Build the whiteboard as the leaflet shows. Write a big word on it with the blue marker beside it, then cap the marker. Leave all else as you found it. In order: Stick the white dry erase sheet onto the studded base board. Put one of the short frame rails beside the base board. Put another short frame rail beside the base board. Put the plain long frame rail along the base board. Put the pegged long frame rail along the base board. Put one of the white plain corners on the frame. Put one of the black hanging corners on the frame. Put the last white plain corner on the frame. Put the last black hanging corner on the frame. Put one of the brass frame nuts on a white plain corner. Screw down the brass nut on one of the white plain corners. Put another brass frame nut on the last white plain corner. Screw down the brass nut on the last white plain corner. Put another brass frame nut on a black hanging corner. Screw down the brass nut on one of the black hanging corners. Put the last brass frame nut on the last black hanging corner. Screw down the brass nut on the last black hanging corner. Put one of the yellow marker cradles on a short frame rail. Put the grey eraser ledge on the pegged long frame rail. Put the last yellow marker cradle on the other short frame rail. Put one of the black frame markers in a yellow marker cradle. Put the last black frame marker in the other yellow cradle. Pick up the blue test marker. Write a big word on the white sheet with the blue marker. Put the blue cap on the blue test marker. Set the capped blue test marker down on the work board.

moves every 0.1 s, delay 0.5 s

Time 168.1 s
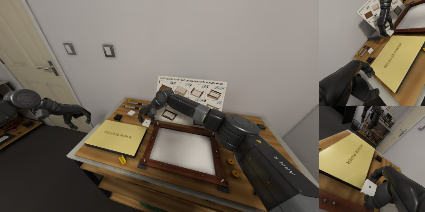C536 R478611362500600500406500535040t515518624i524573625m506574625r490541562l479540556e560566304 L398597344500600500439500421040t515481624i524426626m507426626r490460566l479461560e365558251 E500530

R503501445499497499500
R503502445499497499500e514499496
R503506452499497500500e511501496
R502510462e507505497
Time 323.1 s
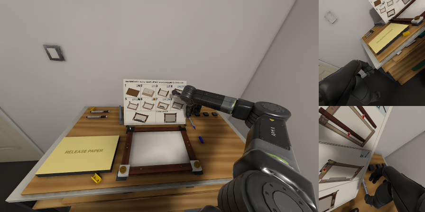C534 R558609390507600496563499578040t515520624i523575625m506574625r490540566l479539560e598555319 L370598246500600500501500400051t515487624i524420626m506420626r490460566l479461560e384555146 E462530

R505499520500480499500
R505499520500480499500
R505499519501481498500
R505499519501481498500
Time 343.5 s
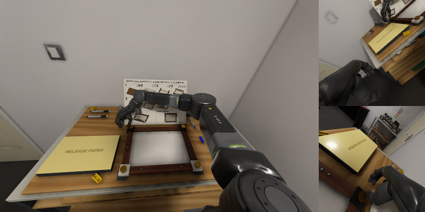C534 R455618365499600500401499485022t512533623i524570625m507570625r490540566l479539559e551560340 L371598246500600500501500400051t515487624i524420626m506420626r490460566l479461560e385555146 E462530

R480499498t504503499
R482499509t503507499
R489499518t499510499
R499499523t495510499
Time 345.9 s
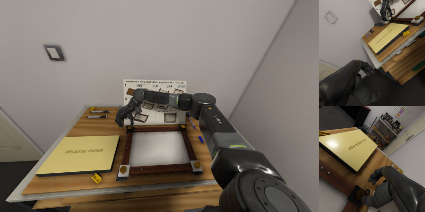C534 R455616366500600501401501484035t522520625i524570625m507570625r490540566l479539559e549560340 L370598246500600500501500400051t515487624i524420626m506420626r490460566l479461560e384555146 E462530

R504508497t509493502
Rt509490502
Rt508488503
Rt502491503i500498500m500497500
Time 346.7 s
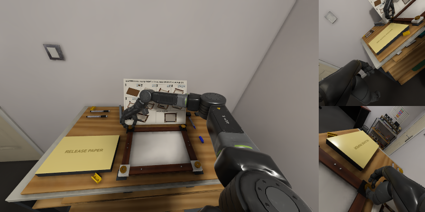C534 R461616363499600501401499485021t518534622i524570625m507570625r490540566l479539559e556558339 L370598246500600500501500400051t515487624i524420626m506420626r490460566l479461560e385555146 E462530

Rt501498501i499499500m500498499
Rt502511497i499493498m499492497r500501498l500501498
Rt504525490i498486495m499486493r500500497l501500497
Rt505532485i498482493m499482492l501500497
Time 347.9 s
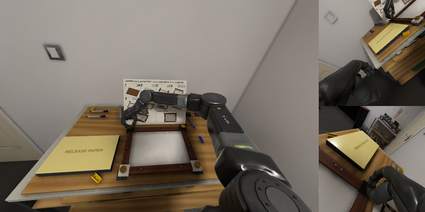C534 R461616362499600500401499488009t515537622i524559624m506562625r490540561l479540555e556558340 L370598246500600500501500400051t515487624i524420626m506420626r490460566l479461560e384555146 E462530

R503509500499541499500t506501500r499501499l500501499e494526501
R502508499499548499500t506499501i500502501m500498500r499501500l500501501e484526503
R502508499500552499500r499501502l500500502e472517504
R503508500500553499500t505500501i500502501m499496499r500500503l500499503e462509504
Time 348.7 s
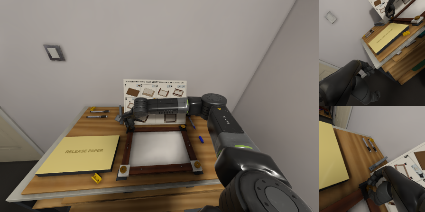C534 R461616362499600500448499585011t510536622i523560624m507564625r490542558l478541552e553560340 L370598246500600500501500400051t515487624i524420626m506420626r490460566l479461560e384555147 E462530

Rt507502500m500495498
Rt507503500i499498500m500494498r500501499l500500499
Rt507504499i499498499l500501499
R502508499499506499500t507505499i499497499m500493497r500501498l500501498
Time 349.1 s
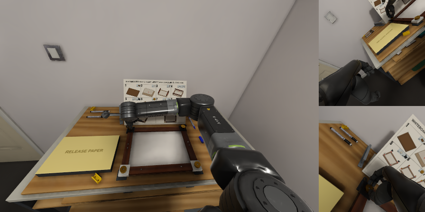C534 R461616362499600501483498599011t509536622i523561624m506563625r490541561l479540555e545561341 L370598246500600500501500400051t515487624i524420626m506420626r490460566l479461560e385555147 E462530

R501508499499523500500t507506499r500501497l500501498
R501508499499535500500t507507498i499496499m500492497l500501498
R501508499499527499500t507508498r500501497l500501498e474506498
R502508499499513499500t508507499i499498500e487502499
Rt508506499i499499500m499493497l500500499
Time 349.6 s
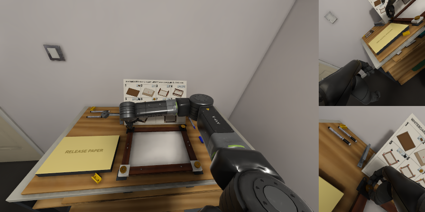C534 R461616362499600501485499599010t509537622i523561624m506563625r490542560l479540554e544561341 L370598246500600500501500400051t515487624i524420626m506420626r490460566l479461560e384555147 E462530

Rt509504500m499493498
R502508499498501499500t508502500i500501500m499494498
Rt508500501i500502501m500495499
Rm500496499
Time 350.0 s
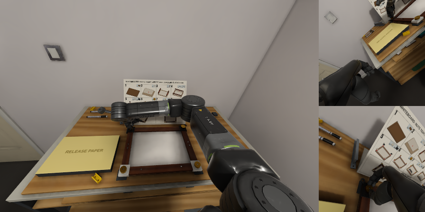C534 R461616362499600502519498598009t507537621i523558624m507563625r490543557l478542552e536562340 L370598246500600500501500400051t515487624i524420626m506420626r490460566l479461560e385555147 E462530

R502505498t508498501i500504501m500498499r500500501l500500501
R502501499t507492502i500508501m500503499r500498504l501499504
R502498499t506487502i500512501m500507499r500498508l501498506
R502495499t503486502i500511501m500508500r500499504l500499504
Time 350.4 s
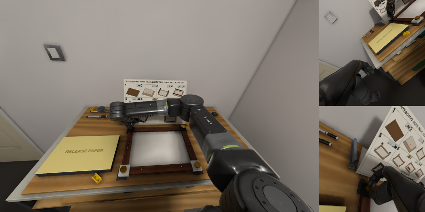C534 R461616362499600501522499597008t507537622i523558624m506563625r490543556l478542551e534562340 L370598246500600500501500400051t515487624i524420626m506420626r490460566l479461560e385555147 E462530

R502494500500487500500t501488502r500500502
R503496500500468500500t500495501r500500502l500500502
R504499501500456500500t500499500e542494501
R503499501500452500500e543494499
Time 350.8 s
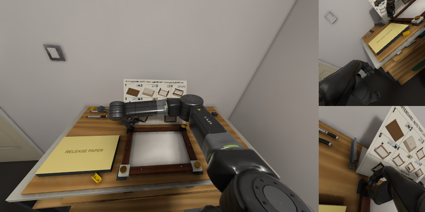C534 R461616362500600501523499597014t513535623i523563624m507565625r490542559l478541554e535562340 L370598246500600500501500400051t515487624i524420626m506420626r490460566l479461560e385555146 E462530

R502499500500451500500r500500502l501500501
R502499500500452501500
R503499501500454501500r500499501
R503500501500457501500l500499501e519494496
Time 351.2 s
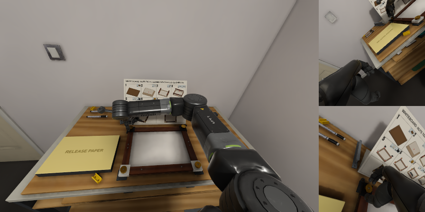C534 R461614361500600500494500600036t515521625i523572625m507572625r490541563l478540557e545560340 L371598246500600500501500400051t515487624i524420626m506420626r490460566l479461560e385555146 E462530

R502500501499460500500
R501498502500461501500
R501499502500461501500
R501500502500461501500
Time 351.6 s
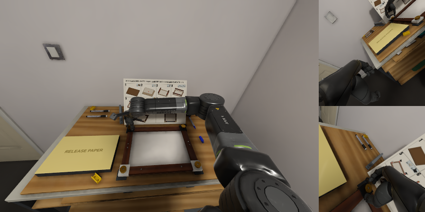C534 R461614361500600500438500578035t515522624i523572625m507572625r490541565l479540559e556559339 L370597246500600500501500400051t515487624i524420626m506420626r490460566l479461560e385555146 E462530

R500499501500459500500
R500500500500467501500
R500502499500482501500
R501505499
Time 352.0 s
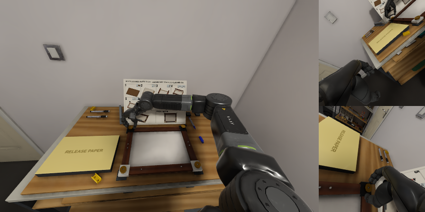C534 R462614361501600500405501530035t515522624i523572625m507572625r490540566l479539560e561558338 L370598246500600500501500400051t515487624i524420626m506420626r490460566l479461560e385555146 E462530

R502506499
R502506500
R501506500
hold
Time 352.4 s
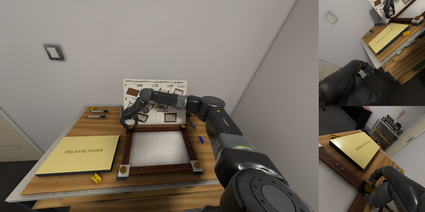C534 R462615362499600500403499474035t515522624i523572625m507572625r490540566l479539560e554563339 L370598246500600500501500400051t515487624i524420626m506420626r490460566l479461560e385555146 E462530

R501501500
hold
hold
R501499499
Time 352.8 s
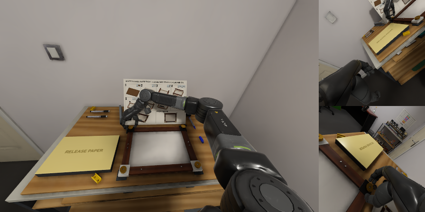C534 R462617362499600500404499473035t515522624i523572625m507572625r490540566l479539560e554564339 L370598246500600500501500400051t515487624i524420626m506420626r490460566l479461560e385555146 E462530

Rt500503500i500498500m500498500
Rt500505500i500493500m500495500
Ri500491500
Rt500504500i500496500m500495500
Rt500504500i500502500m500495500
Rt500504500m500495500
Rt500506498i500495499m500497498
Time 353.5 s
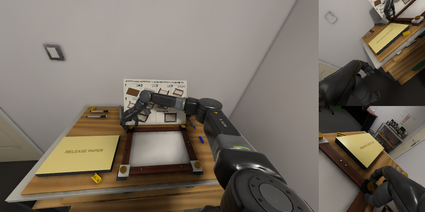C534 R462618362500600500404500473034t515522624i523571625m507572625r490540566l479539560e554564339 L370598246500600500501500400051t515487624i524420626m506420626r490460566l479461560e385555146 E462530

Rt501519493i499487497m499490495r500501498l501501498
Rt503531486i498481494m499484492r500500497
Rt503527489i498485495m499486494l501500497
R501498500500503500500m499486495r500500497l500500497
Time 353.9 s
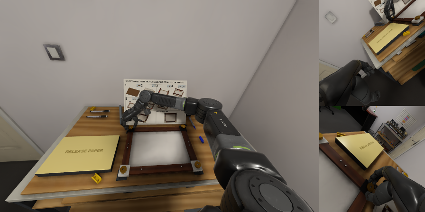C534 R462618362500600500404500473024t515528624i524567625m507566625r490540566l479539560e554564339 L370598246500600500501500400051t515487624i524420626m506420626r490460566l479461560e385555146 E462530

R501498499500517500500r500500497
R501499499500532500500t502525491m500487495r500500497l500500498
R501499499500538500500t503525490r500500497l500501498
R501498500500539500500t507526489i497485495m500487494l501501498
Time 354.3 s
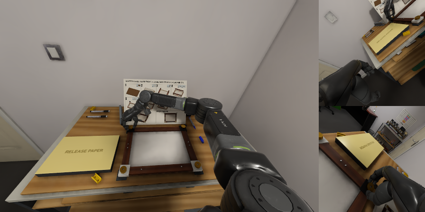C534 R462618362500600500404500473018t516532623i524565625m506565624r490540564l479540558e554565339 L370598246500600500501500400051t515487624i524420626m506420626r490460566l479461560e385555146 E462530

R501499500500539500500r500501497l500501498
R501499500500540501500t512523491i497487496l500501498e500502500
R501498500500531501500t513521493i497489497m500488495
R501498500500518500500t514520493i497490497r499501499l500501498
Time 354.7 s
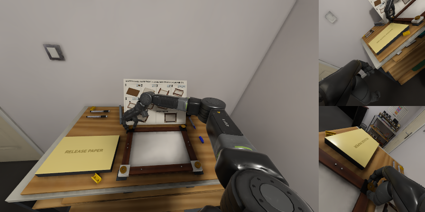C534 R462618362500600500400500503017t511532623i525564625m506564625r490540560l479540555e559562338 L370598246500600500501500400051t515487624i524420626m506420626r490460566l479461560e385555146 E462530

R501498500500507500500t515518494m500489496
Rt516517495i497491497m499490496r499501499
Rt517516495i497492497m499491496r500501499
Rt516515496m499491497r500502499
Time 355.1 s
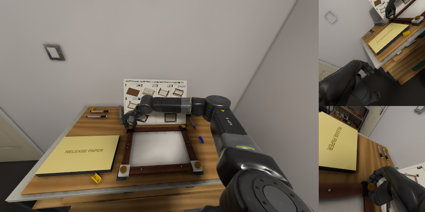C534 R462618361499600500416500554016t508533623i525563625m506565625r491541557l479541552e560561338 L370598246500600500501500400051t515487624i524420626m506420626r490460566l479461560e385555146 E462530

Rt515515496m499492497
R500499498500507499500t516518494i497490497m499491496
R500499498500524499500t516519493i497489497m499490496
R500499497500535500500t516520492i497488496
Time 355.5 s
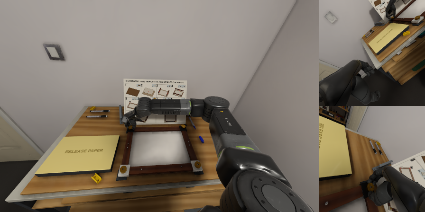C534 R462618361499600500421499561017t509532623i525563625m507565625r490542556l478542551e560562338 L370598246500600500501500400051t515487624i524420626m506420626r490460566l479461560e385555146 E462530

R499498497500527501500t516521492i497486495m499493497
R499498498500514500500
R499498497500505500500i496485495m500495498
R497498496t514519493i497484495m500500501
